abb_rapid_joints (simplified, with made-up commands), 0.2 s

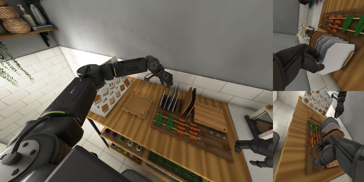R joints 117 95 -120 126 104 -55 -31, 383 -300 985, 0 0 -100, 54 84 0, 30, tips 13 18 105, 19 61 105, 5 60 106, -9 34 55, -18 33 50. L joints 87 34 -85 82 96 -49 -63, 635 69 1021, 54 1 -84, 10 99 8, 16, tips 13 -25 105, 20 -54 106, 5 -53 105, -9 -34 56, -18 -33 50. Torso joints 726. Base. Head 26 43. Camera 128 35 1402, 66 32 -68, 44 -90 0
T_ROB_R: MoveAbsJ [117.1,94.9,-120.5,126.5,104.0,-55.4,-31.2], v10, fine, tool0;
T_ROB_R: g_MoveTo 30.0;
T_ROB_R: Set_thumb [12.8,17.9,104.5];
T_ROB_R: Set_index [19.5,60.8,105.1];
T_ROB_R: Set_middle [4.9,60.3,105.7];
T_ROB_R: Set_ring [-8.7,33.9,55.2];
T_ROB_R: Set_little [-17.7,33.1,49.7];
T_ROB_L: MoveAbsJ [86.8,34.0,-85.1,82.0,95.9,-49.3,-63.2], v10, fine, tool0;
T_ROB_L: g_MoveTo 15.6;
T_ROB_L: Set_thumb [13.0,-25.5,104.7];
T_ROB_L: Set_index [20.0,-53.8,105.9];
T_ROB_L: Set_middle [5.1,-53.5,105.3];
T_ROB_L: Set_ring [-8.5,-34.0,55.6];
T_ROB_L: Set_little [-17.7,-32.8,49.8];
Set_torso [726.1];
Set_base [0.0,0.0,0.0];
Set_head [25.9,43.0];

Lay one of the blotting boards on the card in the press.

T_ROB_R: MoveAbsJ [117.1,95.0,-120.5,126.5,104.1,-55.4,-31.2], v10, fine, tool0;
T_ROB_R: g_MoveTo 30.1;
T_ROB_R: Set_thumb [12.9,18.0,104.5];
T_ROB_R: Set_index [19.5,61.3,105.6];
T_ROB_R: Set_ring [-8.8,33.8,55.1];
T_ROB_R: Set_little [-17.3,33.1,49.9];
T_ROB_L: MoveAbsJ [87.1,30.7,-85.6,77.3,95.4,-47.7,-57.0], v100, fine, tool0;
T_ROB_L: g_MoveTo 15.5;
T_ROB_L: Set_thumb [13.1,-26.3,104.7];
T_ROB_L: Set_index [20.0,-53.9,105.9];
T_ROB_L: Set_middle [5.1,-53.6,105.2];
T_ROB_L: Set_ring [-8.5,-34.0,55.8];
T_ROB_L: Set_little [-17.8,-32.9,49.3];
